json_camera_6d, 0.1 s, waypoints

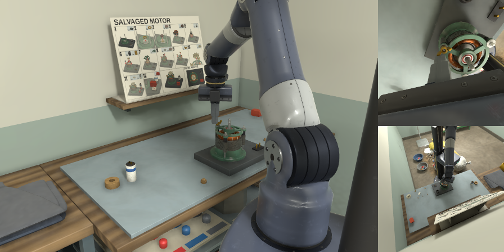R 89 -22 1085, 1 94 35, 99 4 -13, 0. Base. Camera 514, 0 -94 -35
{"arm": {"position": [0.089, -0.022, 1.085], "rotation": [0.138, -0.345, 0.929, 0.990, 0.041, -0.132], "gripper": 0.000}, "base": [0.000, 0.000, 0.000]}

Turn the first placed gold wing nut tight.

{"arm": {"position": [0.084, -0.029, 1.104], "rotation": [-0.068, -0.346, 0.936, 0.998, -0.027, 0.062], "gripper": 0.000}, "base": [0.000, 0.000, 0.000]}
